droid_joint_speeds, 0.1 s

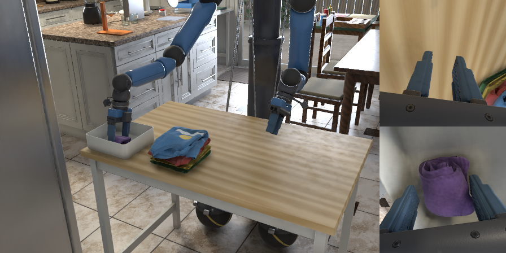R joints 10 46 44 2 -76 -96, 735 -321 824, 26 -1 -97, -96 6 -26, 72. L joints 8 -13 127 12 -84 -111, 450 221 841, 51 -14 -85, 82 -22 53, 30. Torso joints 634. Base. Camera 1838 612 1505, -80 -44 -41, -47 88 -3

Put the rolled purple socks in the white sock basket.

[0.00, -0.07, 0.24, 0.00, -0.17, 0.00, 0.23, 0.00, 0.00, 0.00, 0.00, 0.00, 0.00, 0.68, 0.000, 0.000, 0.000, 0.00]
